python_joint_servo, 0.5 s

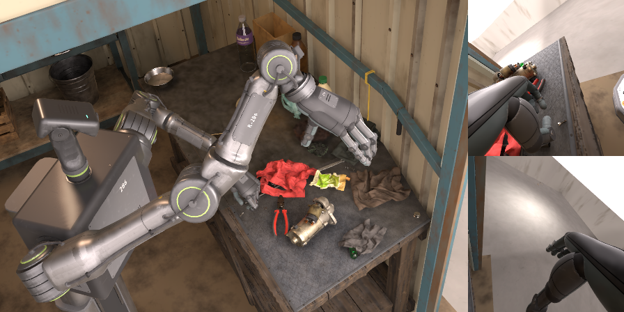R joints 118 1 38 12 -115 31, 704 97 841, 0 0 -100, 100 0 0, 114, tips 18 -13 147, 25 124 148, 5 125 149, -15 125 145, -33 123 122. L joints -38 53 116 60 -36 -22, 264 506 48, -2 0 -100, -92 39 2, 8, tips 21 -37 128, 21 -74 130, 8 -52 88, -12 -48 79, -25 -46 71. Torso joints 865. Camera 902 -801 1727, -32 64 -70, 94 33 -13
right.servo_j([2.066, 0.025, 0.669, 0.203, -2.000, 0.545])
right.gripper.move(0.114)
right.move_thumb(0.018, -0.013, 0.147)
right.move_index(0.025, 0.124, 0.148)
right.move_middle(0.005, 0.125, 0.149)
right.move_ring(-0.015, 0.125, 0.145)
right.move_little(-0.033, 0.123, 0.122)
left.servo_j([-0.661, 0.926, 2.017, 1.047, -0.624, -0.381])
left.gripper.move(0.008)
left.move_thumb(0.021, -0.037, 0.128)
left.move_index(0.021, -0.074, 0.130)
left.move_middle(0.008, -0.052, 0.088)
left.move_ring(-0.012, -0.048, 0.079)
left.move_little(-0.025, -0.046, 0.071)
torso.move(0.865)

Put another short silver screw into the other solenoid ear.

right.servo_j([2.065, 0.025, 0.669, 0.202, -2.000, 0.545])
left.servo_j([-0.678, 0.862, 1.955, 1.092, -0.581, -0.511])
left.move_ring(-0.012, -0.048, 0.078)
